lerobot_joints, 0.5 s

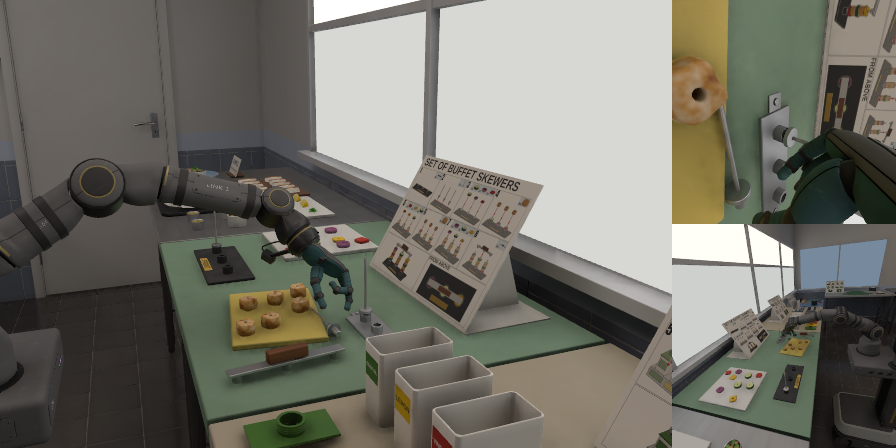R joints -23 55 -32 58 -17 45 -5, 662 -56 55, -12 -72 -69, 97 6 -23, 23, tips 13 15 105, 13 64 105, 6 37 63. Torso joints 487. Base. Camera 322 -1019 473, 33 91 -25, 94 -34 -1
{"j1.pos": -23.1, "j2.pos": 54.6, "j3.pos": -31.9, "j4.pos": 58.2, "j5.pos": -17.2, "j6.pos": 45.2, "j7.pos": -5.1, "grip.pos": 28, "thumb_x.pos": 12.7, "thumb_y.pos": 14.9, "thumb_z.pos": 104.6, "index_x.pos": 13.2, "index_y.pos": 63.6, "index_z.pos": 105.0, "middle_x.pos": 5.5, "middle_y.pos": 36.7, "middle_z.pos": 62.6, "t1.pos": 487.1, "forward.pos": 0.0, "left.pos": 0.0, "turn_left.pos": 0.0}

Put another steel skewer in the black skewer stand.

{"j1.pos": -24.3, "j2.pos": 55.7, "j3.pos": -33.0, "j4.pos": 59.4, "j5.pos": -19.1, "j6.pos": 43.8, "j7.pos": -5.1, "grip.pos": 29, "thumb_x.pos": 12.8, "thumb_y.pos": 14.5, "thumb_z.pos": 104.6, "index_x.pos": 13.2, "index_y.pos": 63.6, "index_z.pos": 105.0, "middle_x.pos": 5.5, "middle_y.pos": 36.8, "middle_z.pos": 61.9, "t1.pos": 487.1, "forward.pos": 0.1, "left.pos": 0.1, "turn_left.pos": 0.0}
